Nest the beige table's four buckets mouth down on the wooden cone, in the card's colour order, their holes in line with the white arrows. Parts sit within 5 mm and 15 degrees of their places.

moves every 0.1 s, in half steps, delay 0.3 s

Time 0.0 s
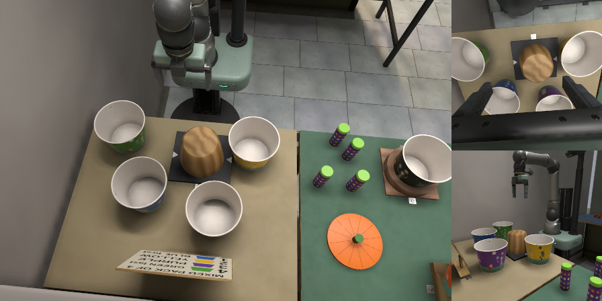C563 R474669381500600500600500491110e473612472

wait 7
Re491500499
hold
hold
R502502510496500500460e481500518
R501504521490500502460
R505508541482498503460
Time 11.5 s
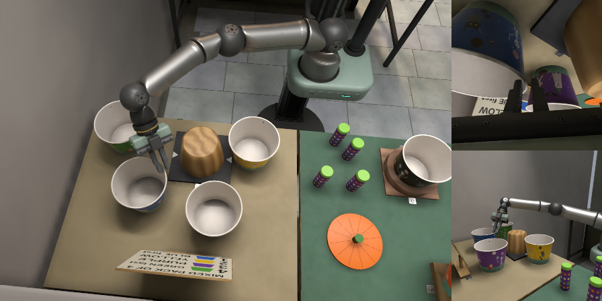C563 R455724345526578443583512554013e503690442

R500500500500500500497
hold
hold
hold
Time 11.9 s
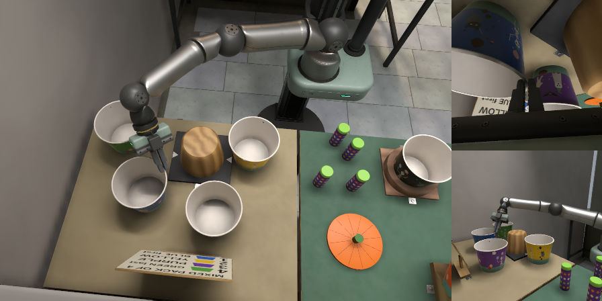C563 R455724345526578443583512554005e503690442

hold
R500500494500502500507
R500500483500506500500
R502500465500512500500
R502500451500518500500
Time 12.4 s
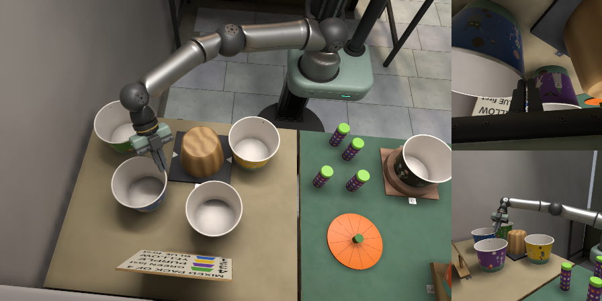C563 R455724345526578443583512554003e503690442

R501500442500520500500
R500500441500520500500
R501500449500518500500
R502500463500514500500
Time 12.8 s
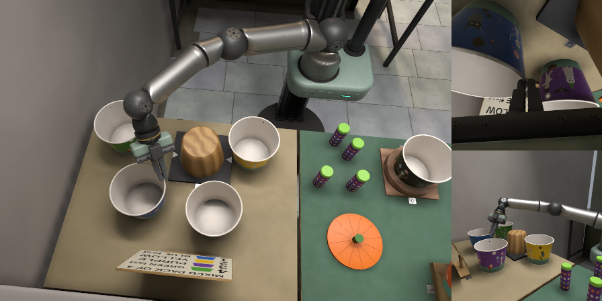C563 R455724336520578441589511545004e504690438

R499500479
hold
hold
hold
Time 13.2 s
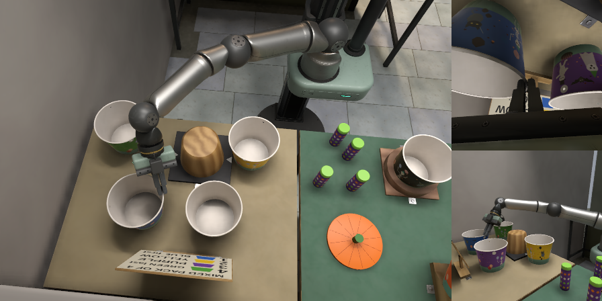C563 R456724326513578439593511534004e507689430

hold
R500500500500500500512
hold
hold
hold
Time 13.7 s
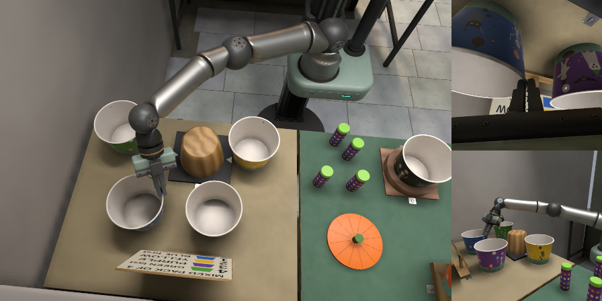C563 R455724326513578439593511534004e508690428

R500500500498500501500
R502500499493500498500
R502500499485498495500
R499498498473496490500e482516538
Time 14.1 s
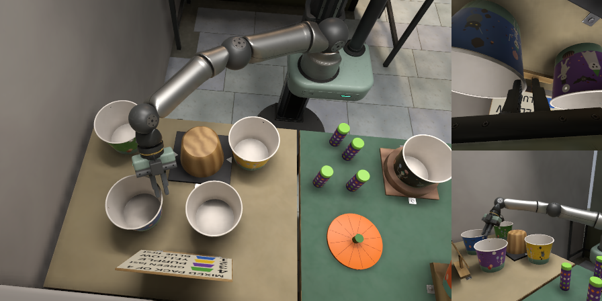C563 R455724326513578439593512534016e508690428

R501498497466496487500
R501498497464496487500e479530543
R502498495461496486500e483530536
R502496495461496486500e488524526
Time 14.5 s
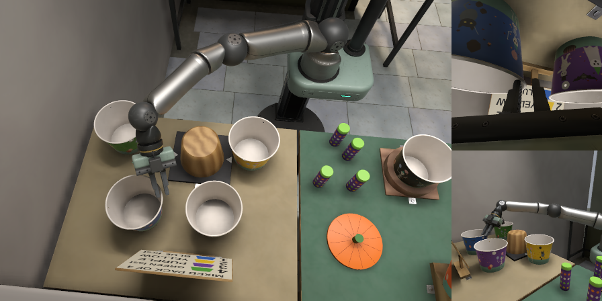C563 R456724325517567428593512534016e505692434

R501498496466496487497e495516515
R502498495473496490500e496510501
R501500497481498494497e498506501
R500500500490498497500
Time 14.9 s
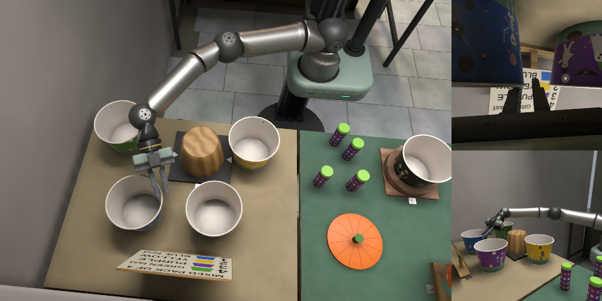C563 R456723324526542413593512533014e502698442

R500498500497500499497
hold
hold
R500498500
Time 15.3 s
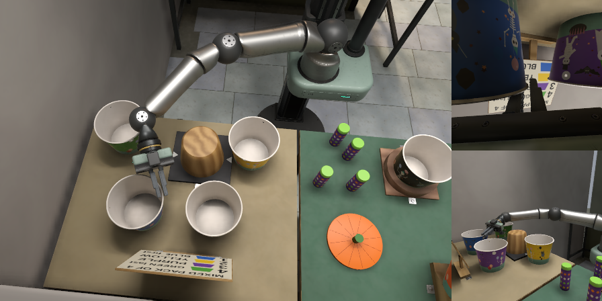C563 R456723324529531409593512534005e502699443

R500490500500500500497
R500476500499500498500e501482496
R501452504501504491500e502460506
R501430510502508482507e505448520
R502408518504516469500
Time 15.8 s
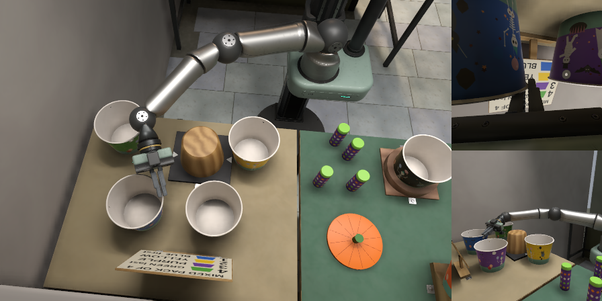C563 R456722324528531409594512533004e501699443

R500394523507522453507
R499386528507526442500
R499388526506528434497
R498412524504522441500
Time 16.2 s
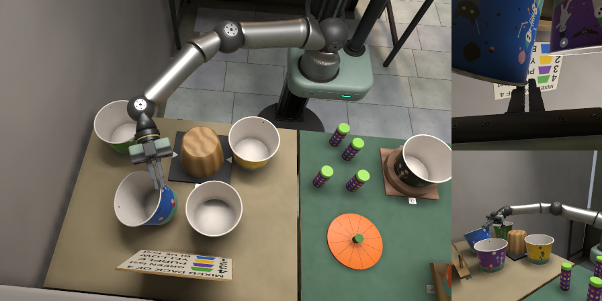C563 R456707326526528408596498526006e502688447

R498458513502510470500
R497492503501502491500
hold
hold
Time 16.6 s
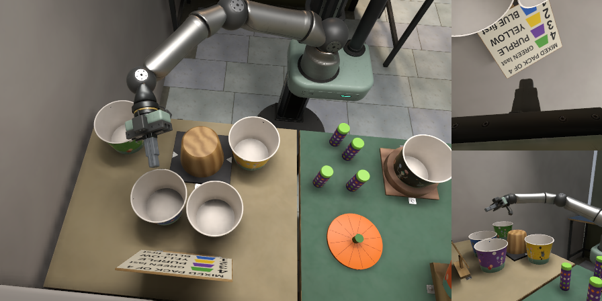C563 R456684332519523405588454507000e505674455

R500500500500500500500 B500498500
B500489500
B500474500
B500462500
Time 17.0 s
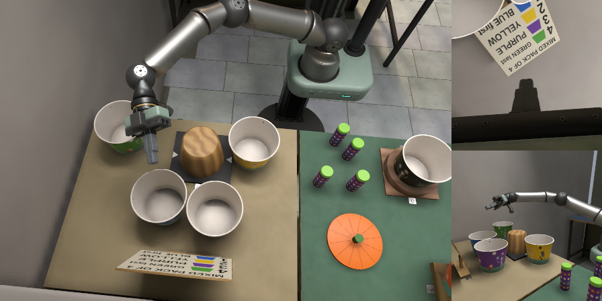C563 R456683332519522404587450506000e505673455

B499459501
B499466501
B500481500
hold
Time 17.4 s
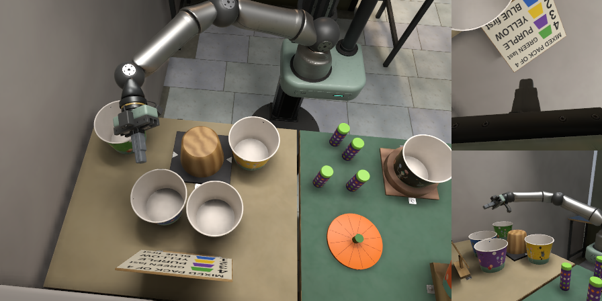C563 R446683333519522404586450506000e495673456

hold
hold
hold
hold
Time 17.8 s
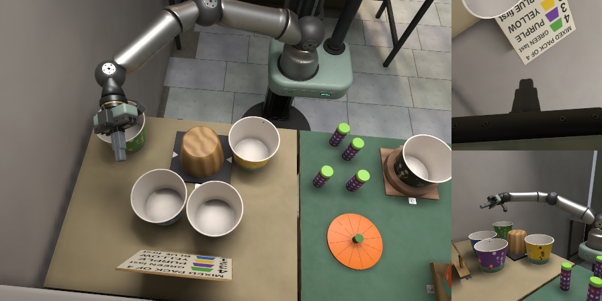C563 R436683334520522405586450506000e485673457

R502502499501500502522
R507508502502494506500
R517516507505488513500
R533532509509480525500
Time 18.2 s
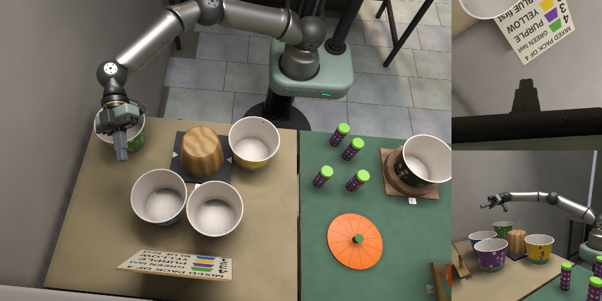C563 R437683334519523405587450506000e486673457

R545544514512470534500
R555554517514462540500
R560558519512456545500
R560558521510452547500
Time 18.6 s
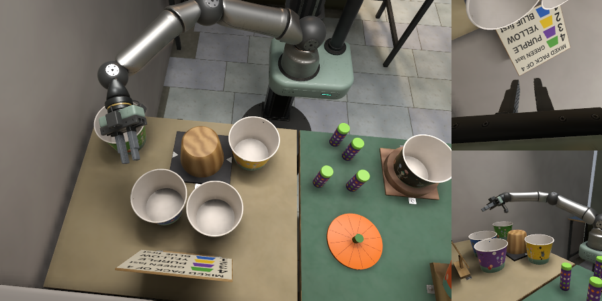C563 R442688335527530409592463515022e486673457

R559560522510452545500
R555554519506454540500
R548548517505458537500
R534536513503468527500e506490492
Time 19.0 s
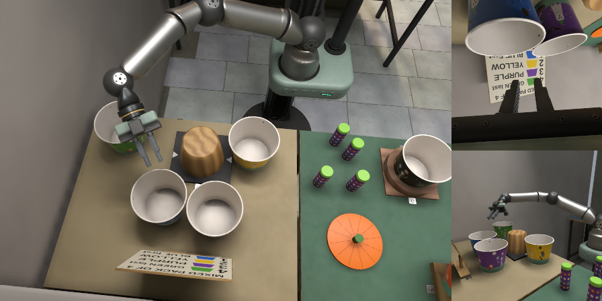C563 R455701340542550424589492544022e486672456

R520520510502480516500
R510508505503490508500
hold
hold
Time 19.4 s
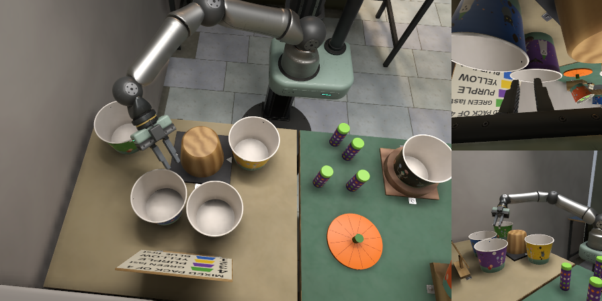C563 R464710343547563438573511567022e487671455

hold
R496502501503498503500
R494502502507494508500
R493502505514490514500
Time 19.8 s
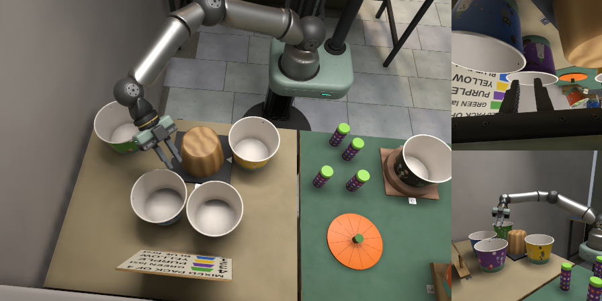C563 R465711344548564440571512569022e487670454

R490502508517486517500
R491500505514488516500
R493500505510492511500
hold
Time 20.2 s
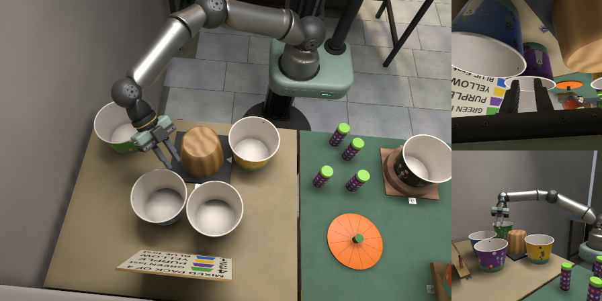C563 R464711345546572448566512574022e489669450

R498500501501500502500
hold
R500500500
hold
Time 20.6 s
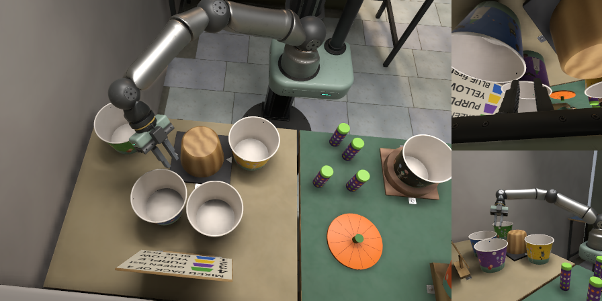C563 R463711345543578455561511578022e491668445

hold
R498502501503504503500
R494502500508510506500
R487502500517520511500
R484504502524528515500
R482504502529536515500
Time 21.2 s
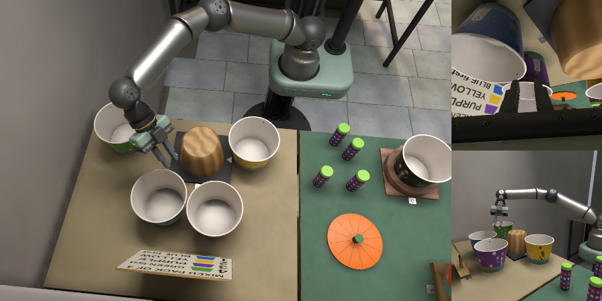C563 R462712345541579455562512577022e491667445

R480504503531540515500
R478502504533542514500e525480463
R476502504531546510500e516498462
R478502504526550508500e509508467
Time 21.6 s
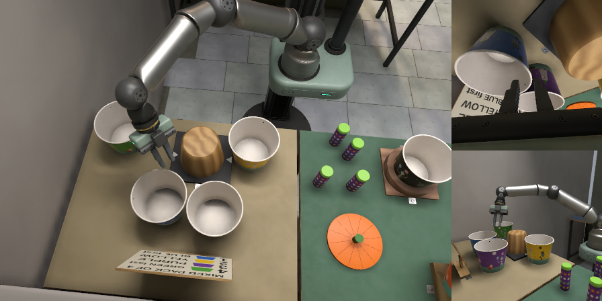C563 R459712346525589462576506565022e496660442

R477502502520554503500e504514471
R478500499513558500500e503512478
R476502498504558499500e499506492
R478500497493556498500e495498515
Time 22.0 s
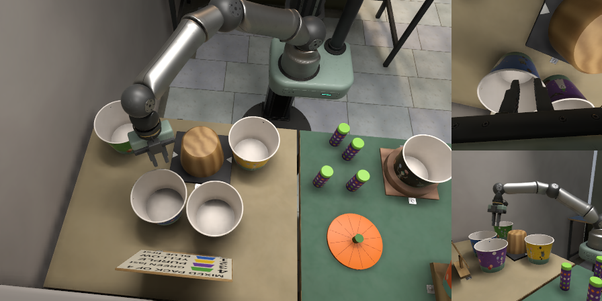C563 R454713347507597479594501535022e500659435

R479500495482556498500e493486534
R478498493475552500500
R478496493470548504500
R478496493466544506500
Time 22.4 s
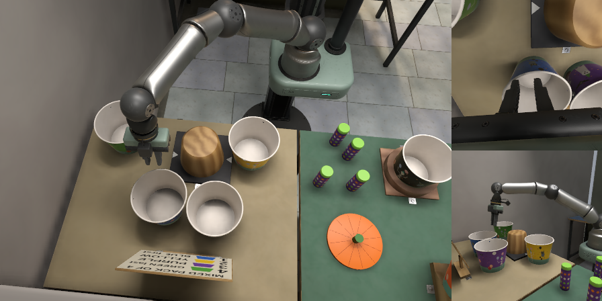C563 R449713346499598480600499491022e499660433

R480494492465540508500
R482496491467536509500
R483496495471532508500
R487496498479522507500
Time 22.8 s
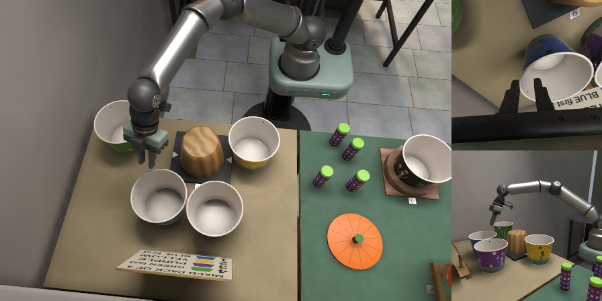C563 R444712345486591462589495455022e500653444

R493496498487514505500
R497498497492506503500
hold
hold
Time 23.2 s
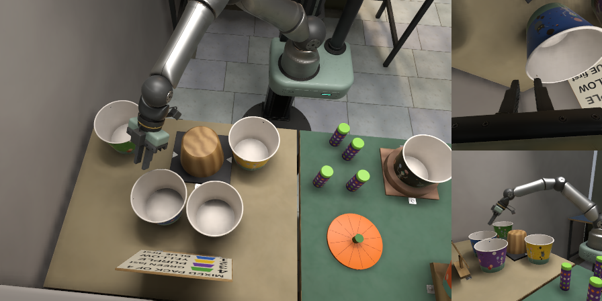C563 R440712343470580449577489437022e503646450

hold
R495512493
R491524486e483524489
R488540479e479532482
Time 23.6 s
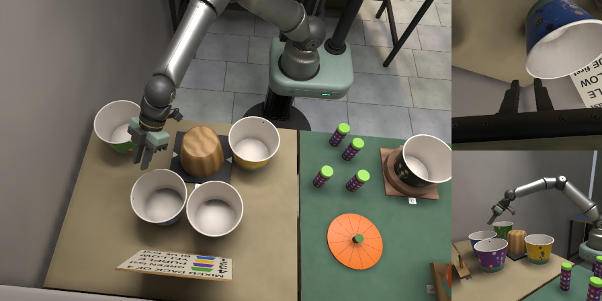C563 R440711343467578447575488436022e504645450

R488550477500502500496e481534475
R493546479e483532481
R496530489501500502496e483524493
R499514496501500502496
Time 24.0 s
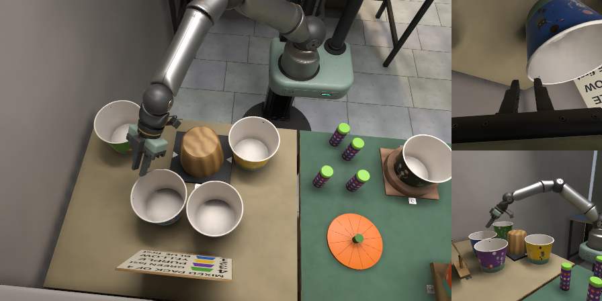C563 R438718340467578447575488435022e501650448

R500506500500500500496
R502500499500500500496
R500500500500500500497
R500500500500500500497
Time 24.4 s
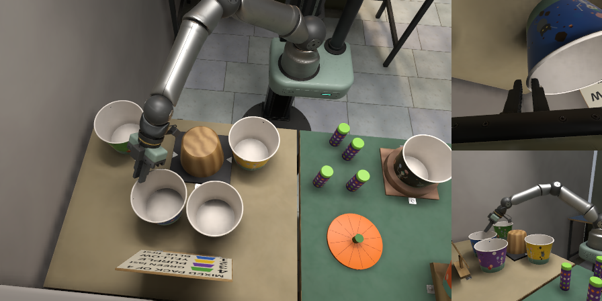C563 R437724337466578448575488435012e498655445

hold
R500500500500500500497
hold
R500500500500498500500
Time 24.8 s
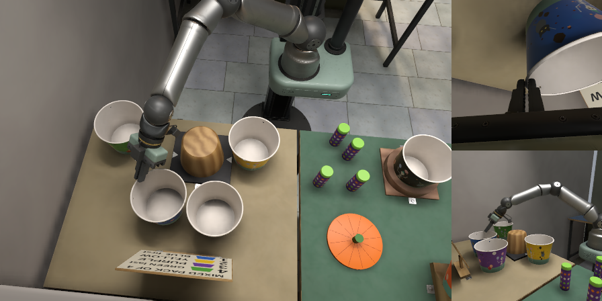C563 R437724337467578448575488435005e498655445

R499500496500492500500
R495500491500486500500
R490500484500476500505
R489498481500468500500
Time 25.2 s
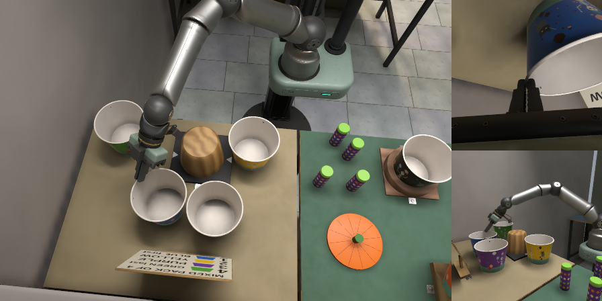C563 R437724337467578447576488436003e498655445

R488500479500464500500
R492500477497464499505
R493500481497472499500
R496500489500482500500
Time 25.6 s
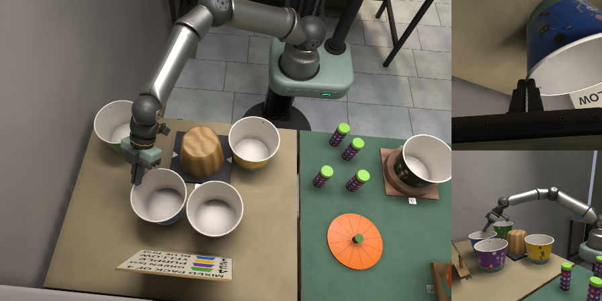C563 R435724334479579442587489452004e492664446

R498500494
hold
hold
hold
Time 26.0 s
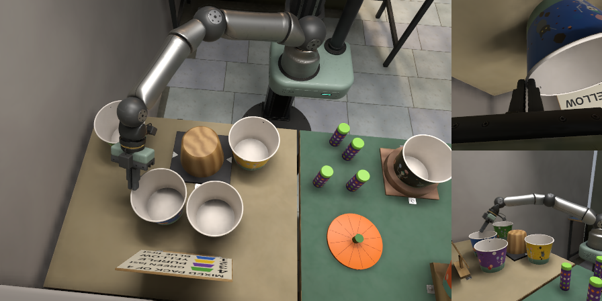C563 R434724330490578439595488470004e488675443

R500500500500500500512
hold
hold
hold
R500500500496500501500
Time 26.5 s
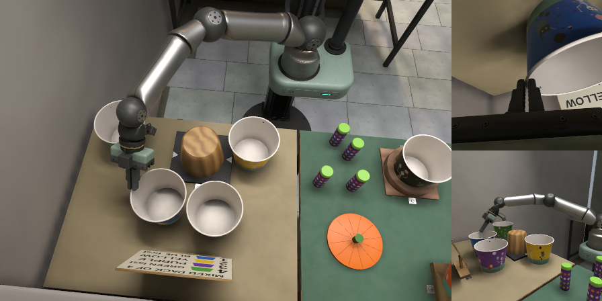C563 R434724330490578439594488469016e488675443

R499500498491500503500
R499498498481502507500
R499498498469504509500
R497498499464504511500
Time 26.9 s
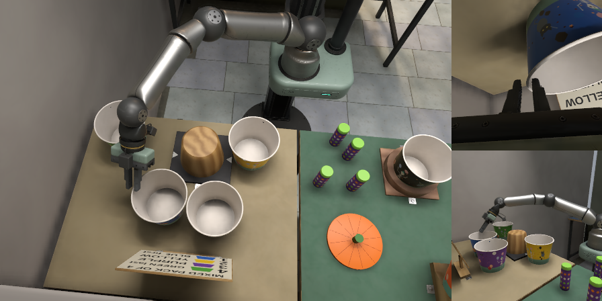C563 R434724330489577437595488470016e488675443

R499498496462504511500
R500498494462504511500
R499498496462506511500
R498500494465504510496
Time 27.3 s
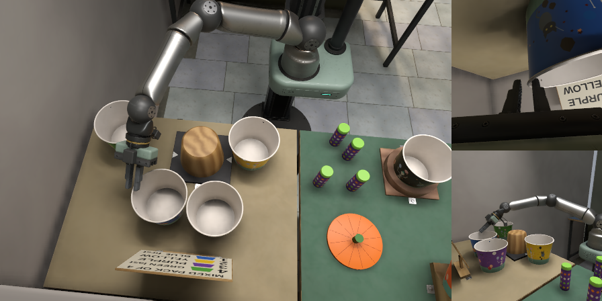C563 R433723329482559421595488470016e485676454

R499498496475502509500
R497500497487502505497
hold
R500500500498500501497
